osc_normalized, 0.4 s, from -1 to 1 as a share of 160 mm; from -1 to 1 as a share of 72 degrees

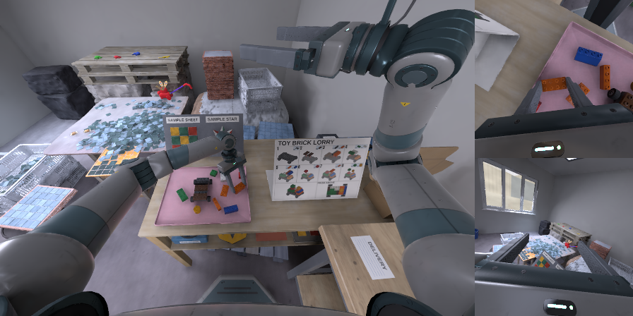R 552 -62 629, 64 76 -7, 77 -64 8, 128. L 570 -6 33, -25 -21 -94, -65 76 0, 62. Head 0 47. Camera 136 -1 711, 68 0 -74, 0 -100 0

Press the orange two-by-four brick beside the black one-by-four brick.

[0.000, 0.000, 0.000, 0.000, 0.000, 0.000, -1.00, 0.008, 0.075, 0.187, 0.001, 0.000, 0.112, 0.18, 0.000, 0.000]
